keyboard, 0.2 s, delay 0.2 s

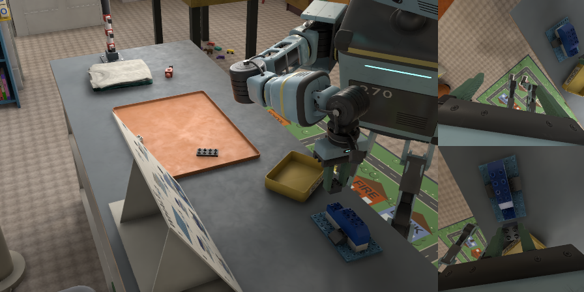R 274 676 874, 0 100 1, -94 1 -34, 30. L 543 545 837, 0 100 0, -89 0 46, 110. Base. Camera 780, 0 55 84, 100 0 0

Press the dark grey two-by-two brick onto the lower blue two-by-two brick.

R> f6 s1 x30
